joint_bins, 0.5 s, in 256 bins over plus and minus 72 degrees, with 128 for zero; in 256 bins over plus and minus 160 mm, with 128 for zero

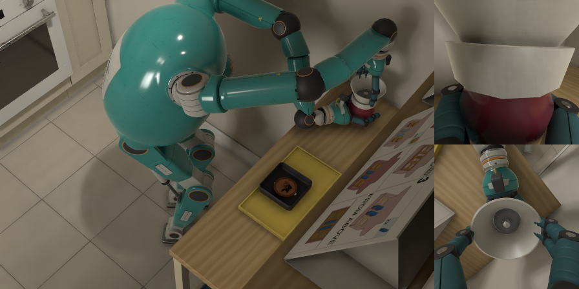R joints 132 43 -91 62 -68 93 128, 611 -91 142, 1 -1 -100, -14 99 -1, 97, tips 0 -61 146, 12 53 147, -12 54 147. L joints 132 -4 -131 68 -132 89 49, 648 -81 38, 95 30 -6, 30 -95 -1, 50, tips 0 38 144, 12 -29 145, -12 -29 145. Torso joints 392. Base. Camera 153 -1380 1516, 0 61 -80, 100 3 2

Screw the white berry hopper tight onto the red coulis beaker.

131 128 121 128 133 125 180 166 128 128 128 128 128 128 128 128 128 127 127 128 127 129 128 128 70 128 128 128 128 128 128 128 128 128 128 128 128 128
